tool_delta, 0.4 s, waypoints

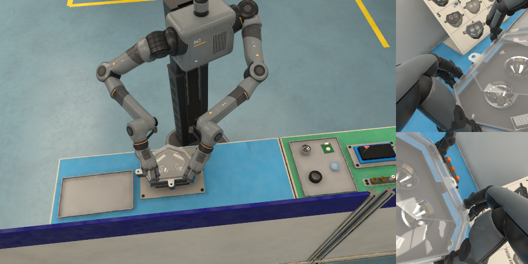R -245 1339 703, -19 97 -16, 55 -3 -83, 74, tips 15 2 123, 28 97 125, 6 87 125, -14 42 57. L -60 1344 721, -24 97 11, 35 -2 94, 78, tips 17 3 123, 28 -95 125, 6 -89 125, -14 -43 57. Base. Camera 2322, -2 82 57, 100 2 0

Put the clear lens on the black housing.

R503498508500501501485t505520500i499488502m500498500r500499501 L501502506500499500485t504481501i499513501m500504500r500500500 B500500500
